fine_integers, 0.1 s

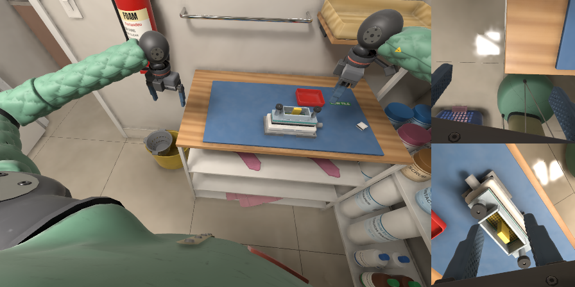R 733 -231 267, 0 0 -100, -98 21 0, 46. L 608 360 197, 0 0 -100, 0 -100 0, 110. Base. Camera 132 22 694, 54 17 -82, 29 -96 0
73337,-23052,26682,19729,-24413,-53,4645,60818,36015,19744,31403,-7,-44,11000,0,0,0

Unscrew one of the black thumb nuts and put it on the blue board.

74439,-22776,25854,12738,-28685,-55,4644,60819,36005,19739,31419,-6,-62,11000,-14,25,2
